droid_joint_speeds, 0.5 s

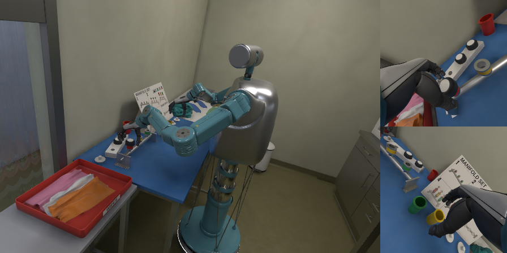R joints 46 34 -54 129 25 -95 56, 433 -114 168, 5 1 -100, 98 17 5, 75, tips 15 2 124, 21 92 125, 4 92 125. L joints 49 56 -54 104 38 -67 50, 529 310 117, 1 1 -100, -100 -7 -1, 73, tips 15 -3 125, 21 -91 125, 4 -91 125. Torso joints 383. Base. Camera 3 1214 724, 22 -88 -41, -93 -31 17

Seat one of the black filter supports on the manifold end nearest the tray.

[0.00, 0.00, 0.00, 0.00, 0.00, 0.00, 0.00, 0.22, 0.000, 0.000, 0.000, 0.000, 0.000, 0.000, 0.000, 0.000, 0.000, 0.09, 0.02, 0.05, 0.07, 0.10, -0.13, -0.03, 0.24, 0.000, 0.000, 0.000, 0.000, 0.000, 0.000, 0.000, 0.000, 0.000, 0.000, 0.000, 0.000, 0.000]
